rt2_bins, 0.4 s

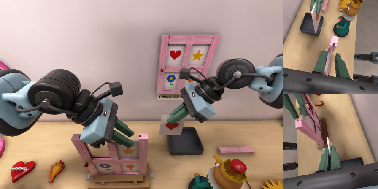R 460 -100 1044, 0 61 -79, 100 0 0, 3. L 389 34 1046, 0 -62 -78, -100 -1 0, 22. Base. Camera 188 -1 1354, 79 -1 -61, -1 -100 0

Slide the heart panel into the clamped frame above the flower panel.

0 123 169 174 131 110 133 254 161 189 160 128 108 191 139 128 128 128
